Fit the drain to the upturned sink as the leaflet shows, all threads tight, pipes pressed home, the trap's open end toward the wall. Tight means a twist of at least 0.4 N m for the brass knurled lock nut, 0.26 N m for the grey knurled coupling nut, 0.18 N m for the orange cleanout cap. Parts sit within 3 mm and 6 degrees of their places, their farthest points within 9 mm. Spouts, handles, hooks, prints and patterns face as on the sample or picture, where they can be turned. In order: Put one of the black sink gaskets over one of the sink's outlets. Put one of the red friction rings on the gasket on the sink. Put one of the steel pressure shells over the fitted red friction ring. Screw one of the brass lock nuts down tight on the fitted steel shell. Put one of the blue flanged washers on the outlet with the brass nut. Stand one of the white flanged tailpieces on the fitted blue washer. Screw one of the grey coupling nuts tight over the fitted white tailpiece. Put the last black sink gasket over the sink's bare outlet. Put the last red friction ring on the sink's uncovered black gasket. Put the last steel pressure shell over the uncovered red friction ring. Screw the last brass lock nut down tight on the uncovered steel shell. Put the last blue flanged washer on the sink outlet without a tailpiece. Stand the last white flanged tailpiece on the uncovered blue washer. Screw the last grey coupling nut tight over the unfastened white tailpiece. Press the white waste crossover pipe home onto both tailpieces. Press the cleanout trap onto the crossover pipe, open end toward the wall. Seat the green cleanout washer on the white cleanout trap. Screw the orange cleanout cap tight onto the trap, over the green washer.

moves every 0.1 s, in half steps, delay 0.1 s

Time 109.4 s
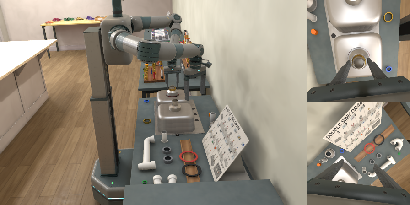C525 R557657610500600500423500436119e494573554 L533699754500600500400500493067e542580820

L504408531500480500500
L508402550500468500500
L514404571500458500500e431446596
L519406586500454500500e413460612
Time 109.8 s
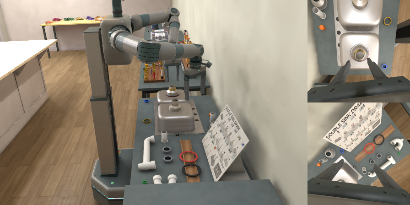C525 R557657610500600500423500436119e494573554 L534684759500600500402500481067e538569827

L520410596500454500500e399480620
L523412601500454500500e393478612
L523414604501454501500
L525416607501454501500e393486588
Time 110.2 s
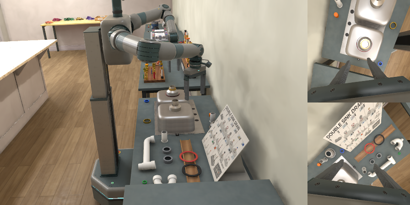C525 R557657610500600500423500436119e494573554 L538669774500600500410500456067e522563846

L525420607501454501500e393498582
L525422610500454500500
L526426612500454500500
L526430612500454500500
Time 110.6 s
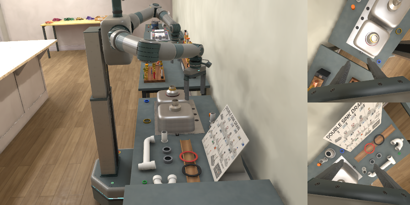C525 R557657610500600500423500436119e494573554 L543656792500600499425499434067e503562860

L525434610501454501500
L524436609503454500500
L525440607503454500500e439496526
L524448606501454499500
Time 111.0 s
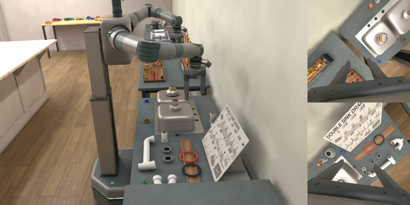C525 R557657610500600500423500436119e494573554 L548645810500600499445499416067e488562868

L523456601501452499500
L521464597501452499500
L522476589501454501500
L518490579501456501500
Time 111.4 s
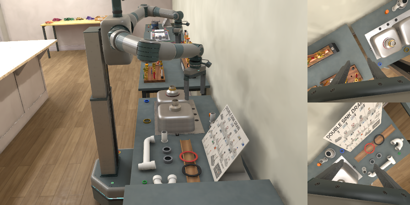C525 R557657610500600500423500436119e494573554 L552638827500600499470499405067e480563872

L513506559501464501500
L508518539503474500500
L502516520
L500510508
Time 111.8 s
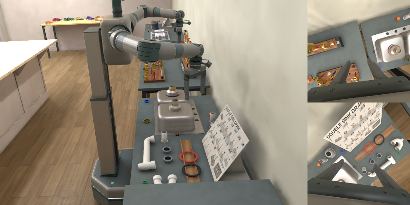C525 R557657610500600500423500436119e495573554 L554639837499600500489499401067e477565873

hold
hold
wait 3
L497498497
hold
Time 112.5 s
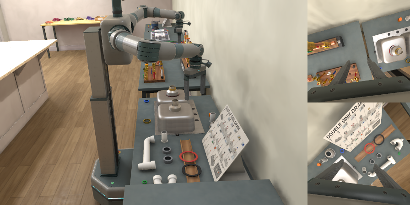C525 R557657610500600500423500436119e495573554 L554640837500600500490500400067e477565873

hold
L497498497
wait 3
B500500501
B497501509
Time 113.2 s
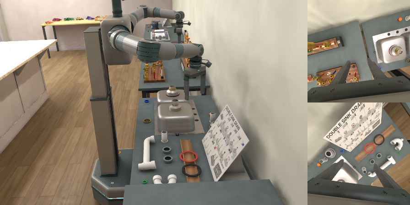C525 R557657610500600500423500436119e495573554 L554640837500600500490500400067e477565873

B492502524
B486502542
B482503555
B479503564
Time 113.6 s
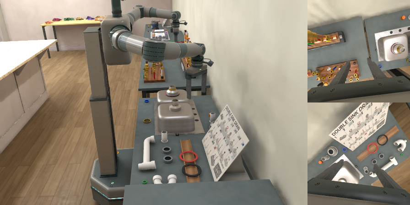C525 R561657619500600500427500431119e501573559 L543640845499600501497501400067e463565876

L496498501499500499500 B478504567
L500498500 B479503565
B482503557
B486502545
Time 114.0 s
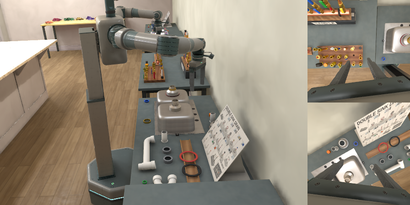C525 R566656647500600500442500419119e520573577 L505640866500600500516500401067e422565881

B491501529
hold
hold
hold
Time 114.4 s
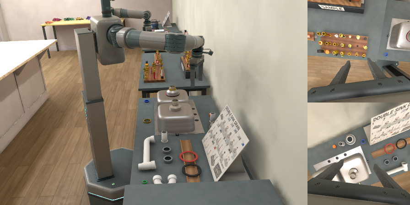C525 R567657660500600499449499414119e528573587 L486640873500600500525499403067e402565880

hold
hold
R493494501
R490486509
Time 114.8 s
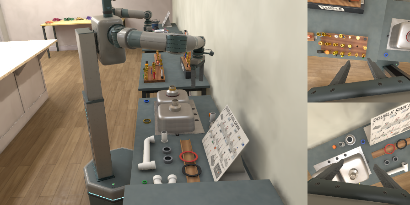C525 R568657660500600500449500414119e528573586 L488640872500600500525500403067e403565880

R484480521500500500460
R465480551500500500460
R444488581500500500460
R429500603500500500477
